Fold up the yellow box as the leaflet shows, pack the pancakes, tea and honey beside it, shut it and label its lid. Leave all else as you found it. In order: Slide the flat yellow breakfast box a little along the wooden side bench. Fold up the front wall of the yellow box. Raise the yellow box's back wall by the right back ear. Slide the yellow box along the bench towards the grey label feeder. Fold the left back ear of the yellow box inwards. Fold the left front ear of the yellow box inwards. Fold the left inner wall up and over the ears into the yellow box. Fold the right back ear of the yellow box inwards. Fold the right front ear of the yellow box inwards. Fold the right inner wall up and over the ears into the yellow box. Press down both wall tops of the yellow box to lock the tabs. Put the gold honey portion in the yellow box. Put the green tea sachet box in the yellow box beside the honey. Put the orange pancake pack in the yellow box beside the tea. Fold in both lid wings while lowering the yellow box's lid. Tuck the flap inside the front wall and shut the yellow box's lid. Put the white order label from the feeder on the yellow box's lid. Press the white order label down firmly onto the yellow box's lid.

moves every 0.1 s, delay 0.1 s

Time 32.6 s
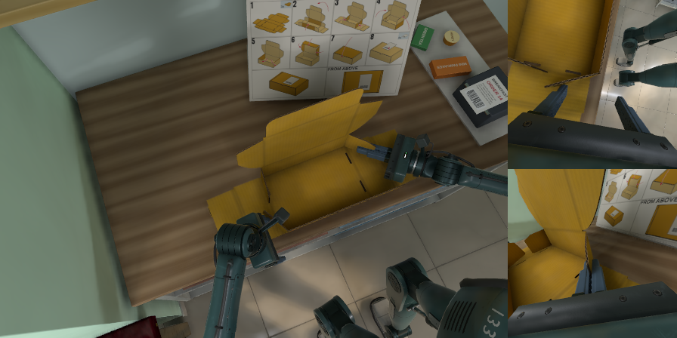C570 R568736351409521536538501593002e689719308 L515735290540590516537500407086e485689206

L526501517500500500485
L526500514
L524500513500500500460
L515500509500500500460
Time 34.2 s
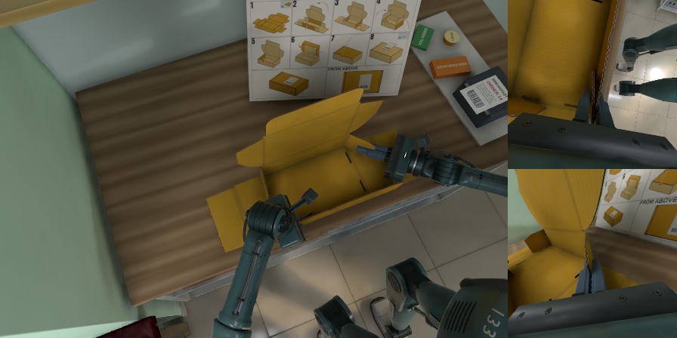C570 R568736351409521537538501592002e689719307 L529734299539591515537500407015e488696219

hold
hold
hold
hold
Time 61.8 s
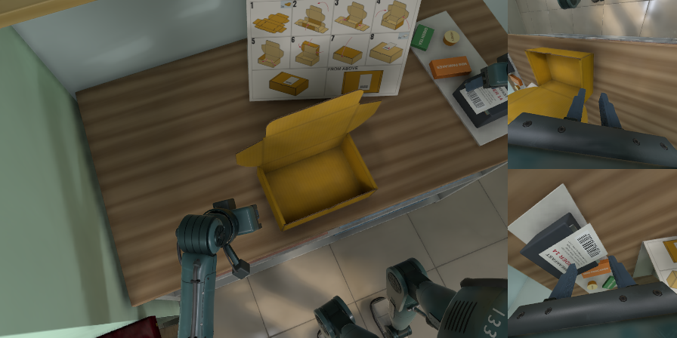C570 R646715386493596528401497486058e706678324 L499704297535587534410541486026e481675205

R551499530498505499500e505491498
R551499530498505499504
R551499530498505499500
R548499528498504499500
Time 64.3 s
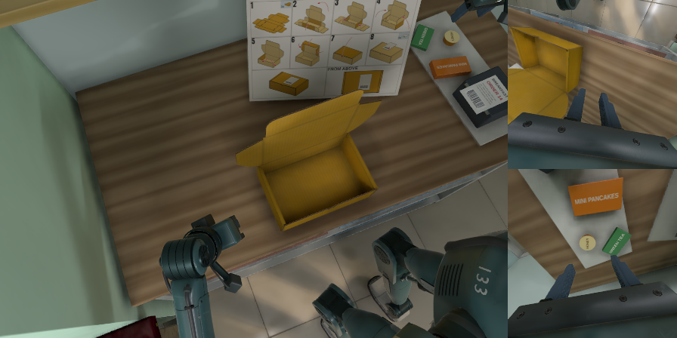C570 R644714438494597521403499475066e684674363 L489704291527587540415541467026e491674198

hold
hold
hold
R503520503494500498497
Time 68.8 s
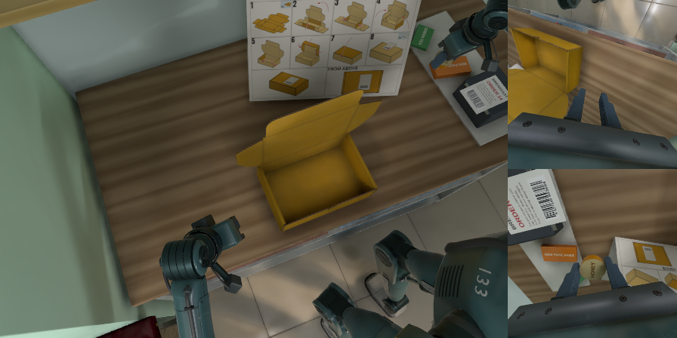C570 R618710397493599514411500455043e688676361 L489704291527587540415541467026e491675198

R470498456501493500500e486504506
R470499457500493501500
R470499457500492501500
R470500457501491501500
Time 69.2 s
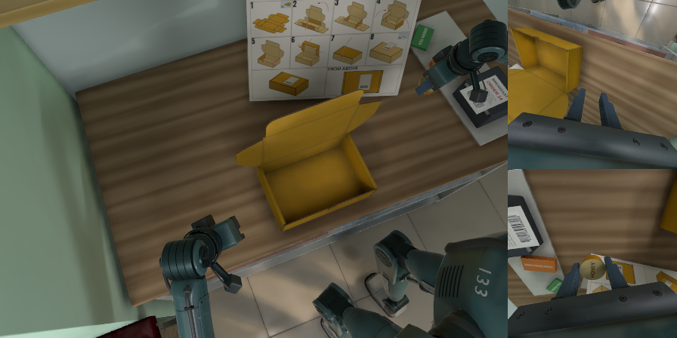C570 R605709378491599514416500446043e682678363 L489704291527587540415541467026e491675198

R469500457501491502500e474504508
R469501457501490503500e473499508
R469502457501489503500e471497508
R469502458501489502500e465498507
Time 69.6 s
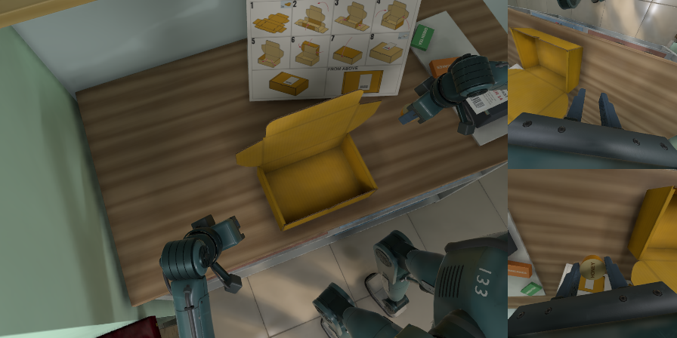C570 R592709359486598515425499434043e670680366 L489704291527587540415541467026e491675198

R468501458500489502500e462499506
R467502459500488501500e458494505
R466503461500488500500e454493502
R462503465499487498500e448496497
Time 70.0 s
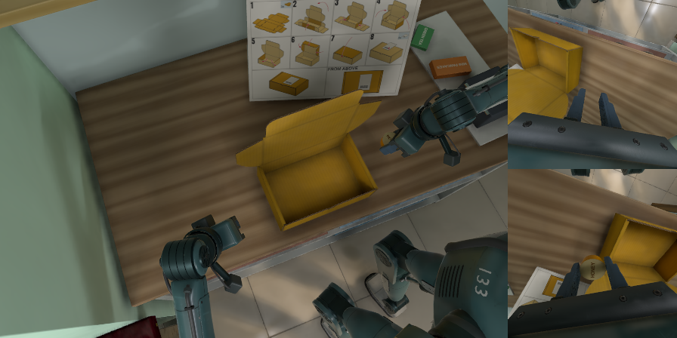C570 R578710341482597513437499422043e653678368 L489704291527587540415541467026e491675198

R459505469498485496500e447491494
R458510475497485494500e450490491
R461517481497486493500
R473532488497491495500
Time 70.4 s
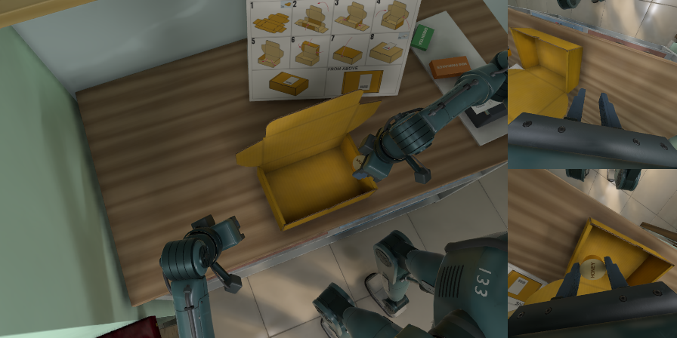C570 R560714328487599507455500411043e631675366 L489704291527587540415541467026e491675198

R487545495498496498500
R497551499
R500549500500499500500
R500537500
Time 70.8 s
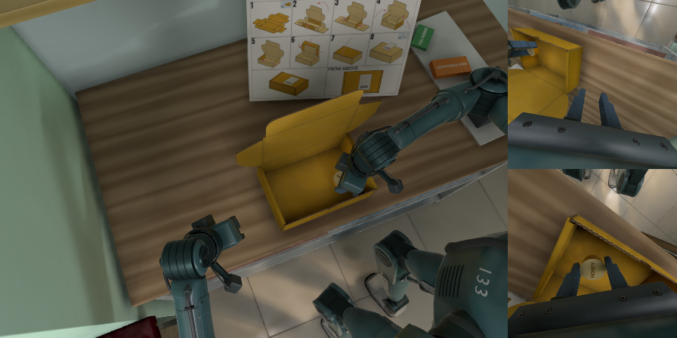C570 R555733326491599504461500408043e624683362 L489704291527587540415541467026e491675198

R500524500
R500511500
hold
hold
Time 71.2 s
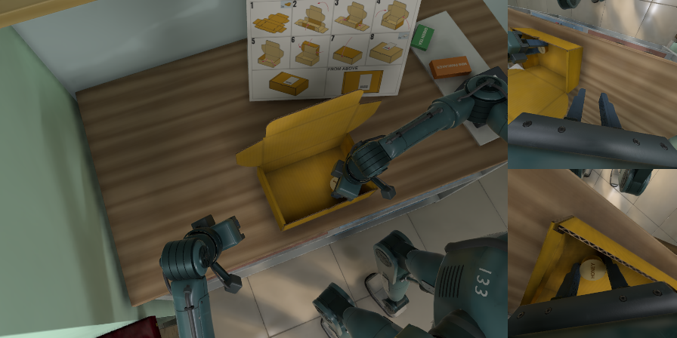C570 R555742326491599504461500408043e625688360 L489704291527587540415541467026e491675198

R501500500500500500510
R501496500
R500475500
R500452500e494475506
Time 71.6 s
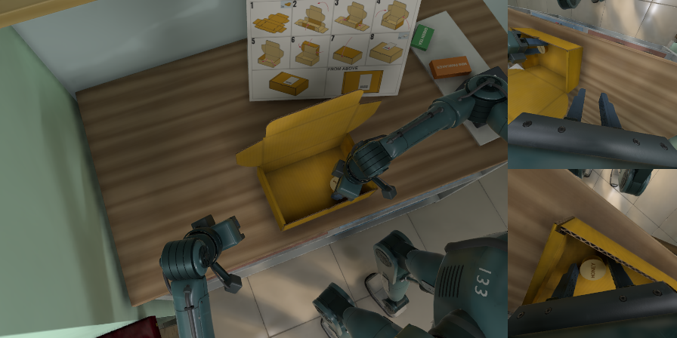C570 R555740326491599504461500408053e626688360 L489704291527587540415541467026e491675198

R501442501500500501500
R506444503501500503523
R521457512505500509500
R535472521508501515527
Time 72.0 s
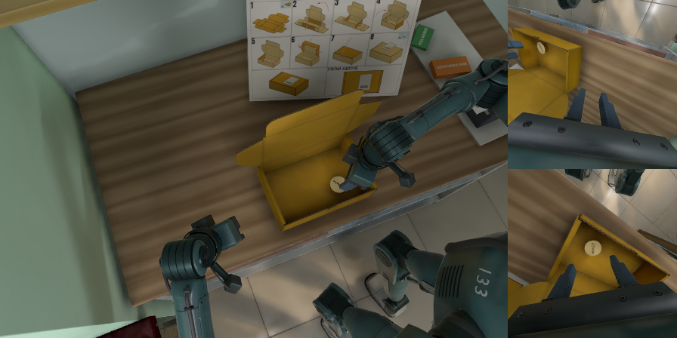C570 R557716327486599506461500408067e625677363 L489704291527587540415541467026e491674198

R543485529507501515500
R544494534504501511513
R542498538
R540499541498500499500e567490495
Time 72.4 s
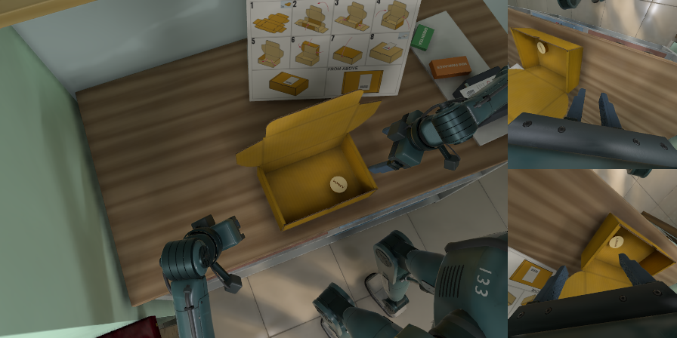C570 R575710340468594514460500408093e652675369 L489704291527587540415541467026e491674198

R539499543495500496500
R538500545494501494500
R537500546494501493500
R536500546494500494500
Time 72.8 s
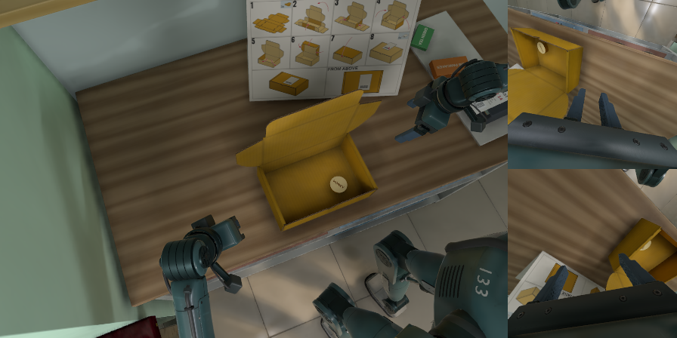C570 R592710359474596507459496409093e678671366 L489704291527587540415541467026e491674198

R534500547495500495500
R532501548497501496500
R528501551499501497500
R525502553
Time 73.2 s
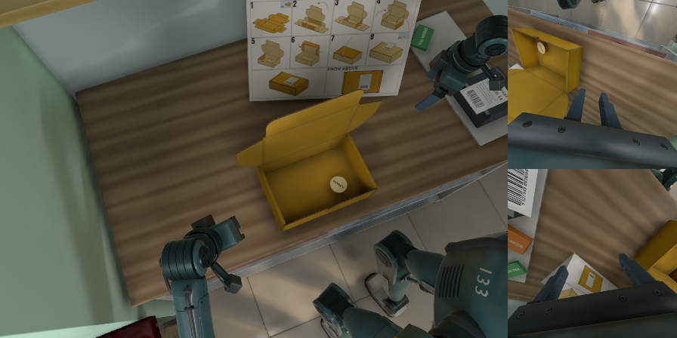C570 R606710380480598501458492410093e688669361 L489704291527587540415541467026e491674198

R521502555502500501500
R518503557504500502500
R516503557505500502500e493498504
R515503557505501503500
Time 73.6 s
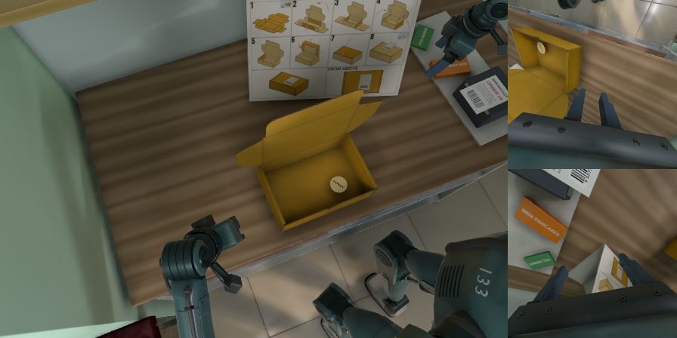C570 R615711404479598503458494409093e689669361 L489704291527587540415541467026e491674198

R515502558505501503500
R515503558505500503500
R515503558506500503500
R514503554505501502500
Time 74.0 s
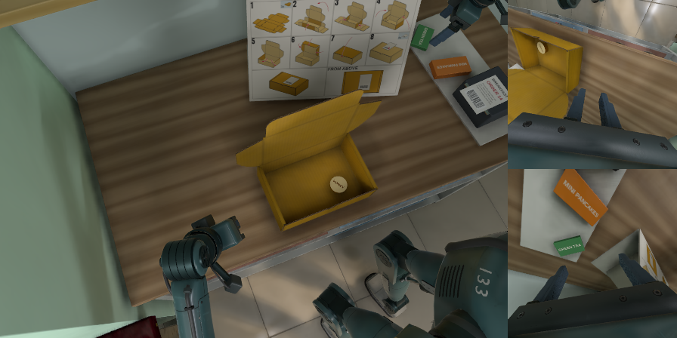C570 R622712429474596509458497409093e683669364 L489704291527587540415541467026e491674198

R508501533503501501500
R501500511
R499499502502500500500
hold
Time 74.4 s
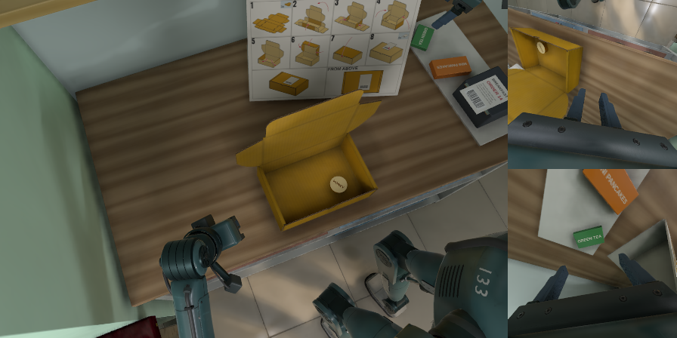C570 R625712441472595512458499409093e674669367 L489704291527587540415541467026e491674198

hold
R499500500
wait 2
R499521501500500500503
R498543502
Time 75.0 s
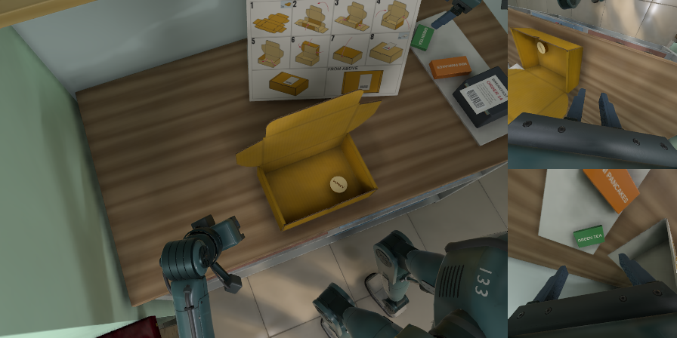C570 R625713441472595513457500410093e674669367 L489704291527587540415541467026e491674198

R499553502
R499550501e495516498
R500539500
R500526500
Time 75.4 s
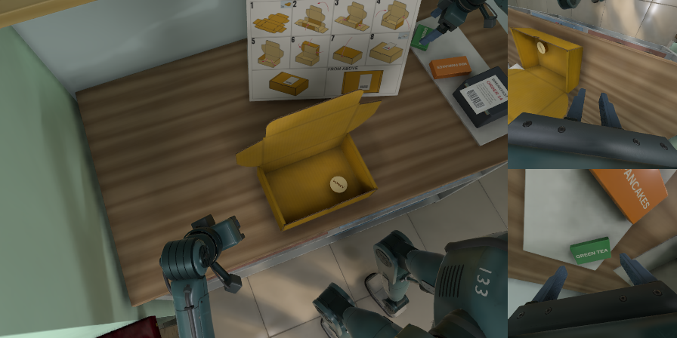C570 R625733441472595513457500409096e672676366 L489704291527587540415541467026e491674198

R500513500
hold
hold
hold
hold
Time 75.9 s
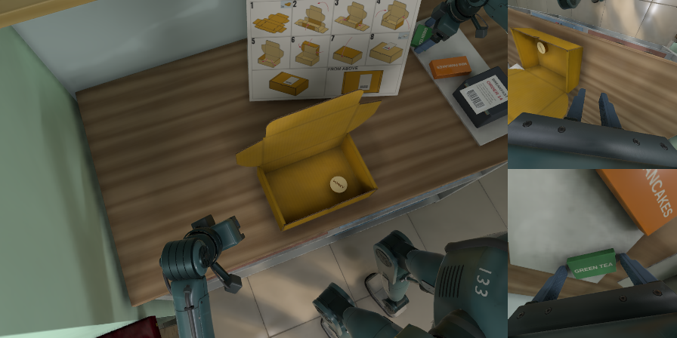C570 R625740441472595513457500409096e671679366 L489704291527587540415541467026e491674198

R500499500500501500497
R500498500500501500496
R500499500500500500500
R500500500500500500497
hold
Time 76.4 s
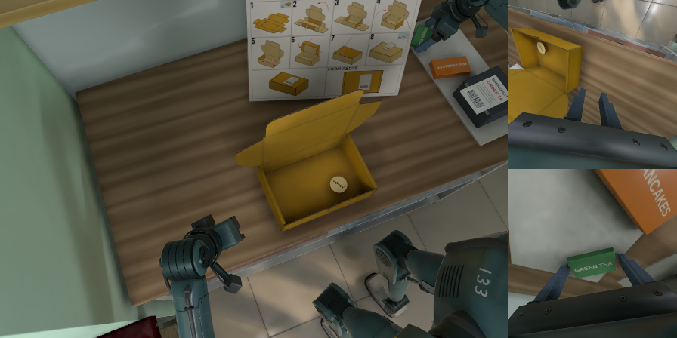C570 R625739441472595513457500410089e671679366 L489704291527587540415541467026e491674198

R500500500500500500497
hold
R500500500500500500497
hold
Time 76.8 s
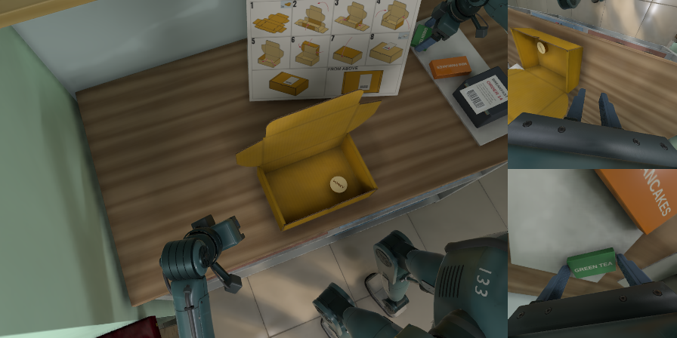C570 R625739441472595513457500410083e671679366 L489704291527587540415541467026e491674198

R500500500500500500497
hold
R500500500500500500497
hold
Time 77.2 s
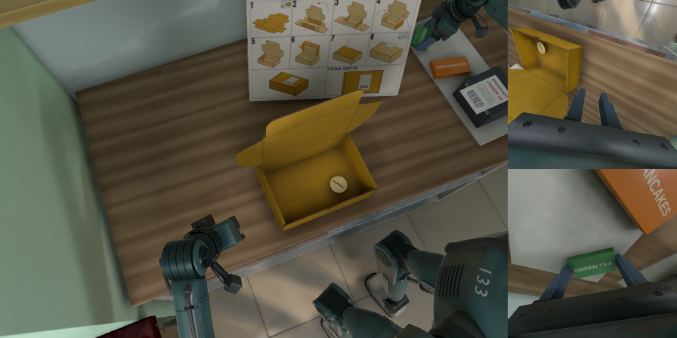C570 R625739441472595513457500410078e671679366 L489704291527587540415541467026e491674198

R500500500500500500497
hold
R500496500
R500477500
R500455500
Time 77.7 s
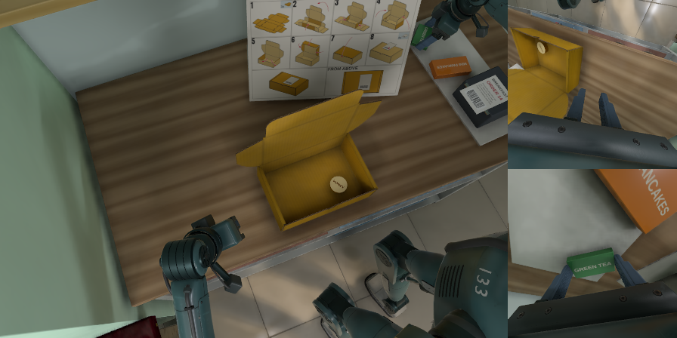C570 R625738441472595513457500410076e671678366 L489704291527587540415541467026e491674198

R500445497
R499448491499501499500
R496462475497503499500
R494476459495504498500e527491491
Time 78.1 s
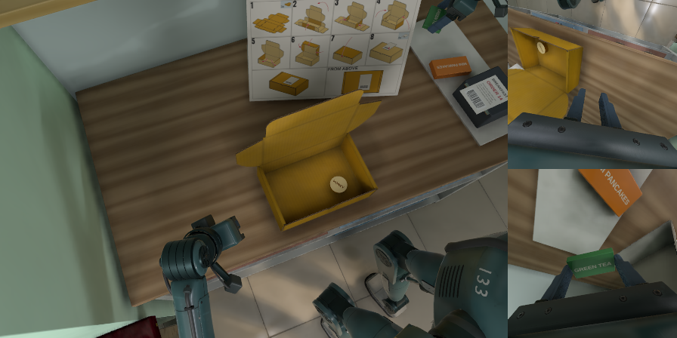C570 R624716438473595513456500410076e675671366 L489704291527587540415541467026e491674198

R493488449494505497500e529491489
R492495445493506497500
R492498443493507497500
R492499443493507497500
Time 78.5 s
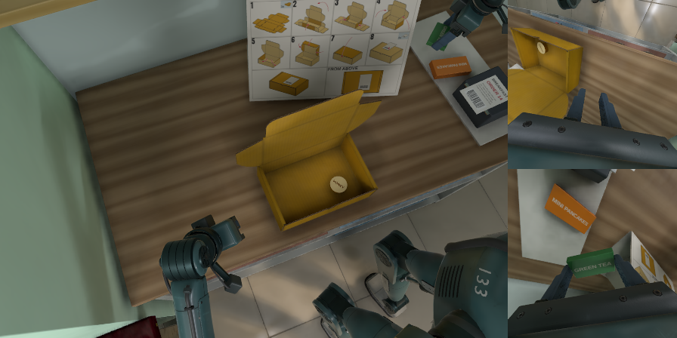C570 R621711417478597508448495415076e687668362 L489704291527587540415541467026e491675198

R492498444493506497500
R491498444494506497500
R488499444495507497500
R484499446496507497500
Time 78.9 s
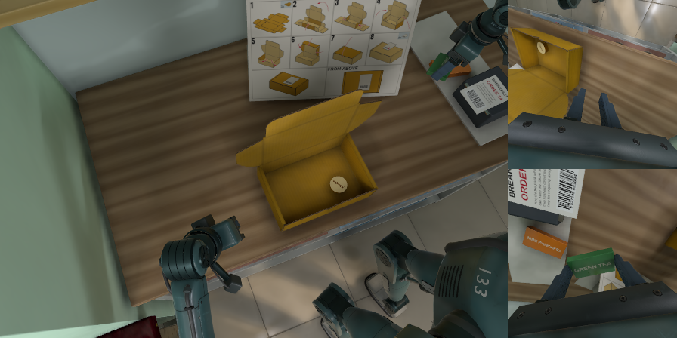C570 R618709392483599502439491421076e693667359 L489704291527587540415541467026e491675198

R479500449498508498500
R473500452500508498500
R468501456502508498500
R464502460504509499500e463504517
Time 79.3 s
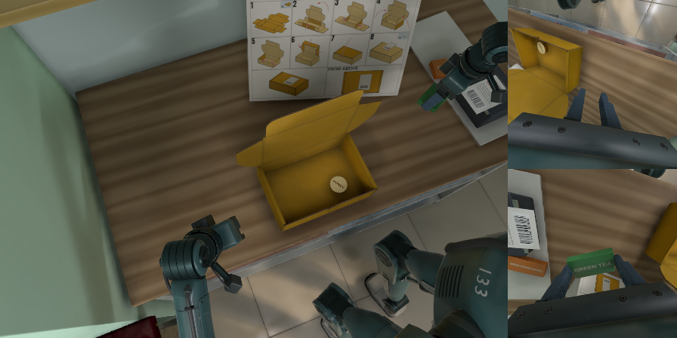C570 R608709371487599504430494429076e690668360 L489704291527587540415541467026e491675198

R462502462506509500500
R461501463506509500500
R459502467506509500500
R456503471505509501500
